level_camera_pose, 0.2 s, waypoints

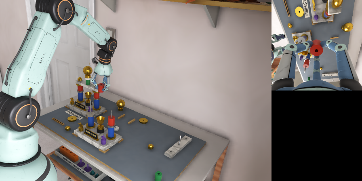R -155 510 1164, -13 98 14, 96 9 27, 27, tips 0 -21 146, 18 10 146, -19 11 147. Base. Camera 754, 3 41 91, 100 -6 0
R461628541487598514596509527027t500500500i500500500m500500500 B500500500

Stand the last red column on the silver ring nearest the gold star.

R455627529486598513596510527012t500515493i480489489m522488488
